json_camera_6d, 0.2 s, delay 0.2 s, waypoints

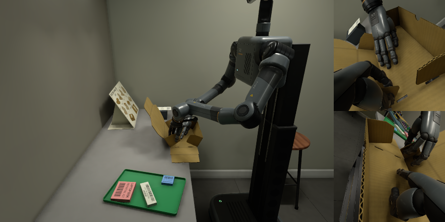R 131 162 1423, 1 93 35, -55 30 -78, 57, tips 26 76 96, 34 145 94, 6 154 100, -22 144 96. L 55 172 1231, -10 98 16, 12 17 -98, 21, tips 18 -49 120, 25 -63 123, 6 -110 124, -16 -81 121. Base. Camera 1462, -2 -94 -35
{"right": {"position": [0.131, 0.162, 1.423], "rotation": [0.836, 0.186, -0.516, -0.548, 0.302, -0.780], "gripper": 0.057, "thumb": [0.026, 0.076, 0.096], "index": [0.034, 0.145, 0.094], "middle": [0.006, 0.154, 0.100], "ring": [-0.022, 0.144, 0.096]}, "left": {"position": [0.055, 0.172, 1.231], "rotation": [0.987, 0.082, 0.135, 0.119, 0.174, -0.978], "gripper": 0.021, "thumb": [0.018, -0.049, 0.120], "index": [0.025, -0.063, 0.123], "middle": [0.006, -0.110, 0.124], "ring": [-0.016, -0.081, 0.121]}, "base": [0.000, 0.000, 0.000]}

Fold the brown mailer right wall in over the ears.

{"right": {"position": [0.134, 0.177, 1.432], "rotation": [0.834, 0.184, -0.520, -0.549, 0.368, -0.751], "gripper": 0.065, "thumb": [0.023, 0.064, 0.110], "index": [0.034, 0.146, 0.092], "middle": [0.006, 0.147, 0.108], "ring": [-0.021, 0.144, 0.097]}, "left": {"position": [0.073, 0.200, 1.242], "rotation": [0.984, 0.122, 0.126, 0.109, 0.136, -0.985], "gripper": 0.006, "thumb": [0.022, -0.065, 0.112], "index": [0.024, -0.049, 0.117], "middle": [0.006, -0.110, 0.124], "ring": [-0.015, -0.082, 0.121]}, "base": [0.000, 0.000, 0.000]}
